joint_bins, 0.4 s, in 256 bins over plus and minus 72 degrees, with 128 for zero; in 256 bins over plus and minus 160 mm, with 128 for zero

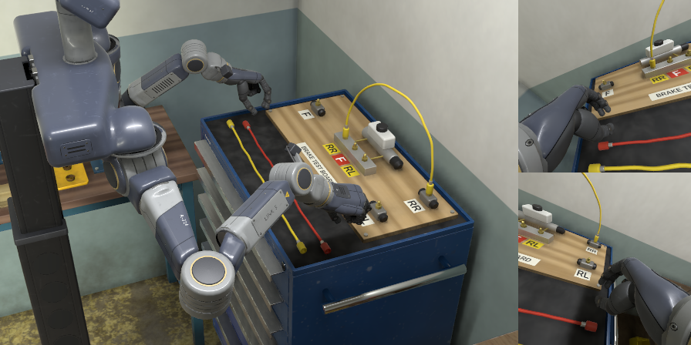R joints 76 75 -89 112 51 -54 55, 518 -264 82, 20 25 -95, 97 -16 16, 22, tips 15 29 124, 24 65 125, 6 65 125, -10 41 66, -22 39 59. L joints 68 39 -66 118 29 -78 37, 507 249 81, 26 -20 -94, -95 -23 -21, 21, tips 15 -28 125, 23 -65 125, 6 -65 125, -10 -40 66, -21 -39 59. Torso joints 638. Base. Camera -105 -1406 1124, 28 76 -58, 94 -35 -1

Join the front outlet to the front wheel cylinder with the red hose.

121 138 123 136 124 110 128 57 128 128 128 128 128 128 128 128 128 128 128 128 128 128 128 128 142 123 124 137 117 112 57 128 128 128 128 128 128 128 128 128 128 128 128 128 128 128 128 128 128 128
